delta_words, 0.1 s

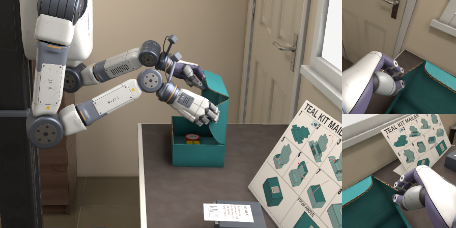R 143 541 1444, 58 64 51, 67 -1 -74, 0, tips 16 40 124, 24 54 126, 5 52 124, -10 43 56, -22 42 51. L 134 540 1718, 61 63 -47, -62 1 -78, 0, tips 16 -41 124, 24 -55 125, 5 -52 124, -10 -43 56, -22 -42 51. Base. Camera 720, 1 35 94, 100 -3 0

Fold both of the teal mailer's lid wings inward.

R left 5 down 4 away 21 cw 9t501517493i497489496m500492496r500500500l500500500 L left 4 down 3 near 20 ccw 8t501482493i497512496m500508497r500501500l500500500 B500500500
